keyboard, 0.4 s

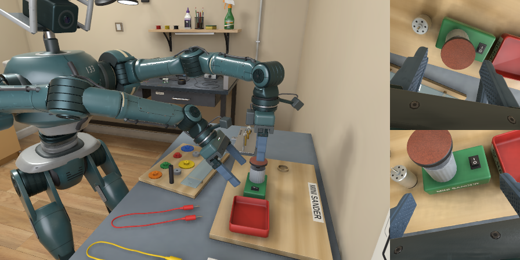R 122 399 636, 69 69 -22, -30 -1 -95, 110. L 179 334 639, 0 100 -1, -19 -1 -98, 69. Base. Camera 469, 0 39 92, 100 1 0

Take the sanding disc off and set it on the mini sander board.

R> d23 f27 s8 L> a3 f31 s4 x5
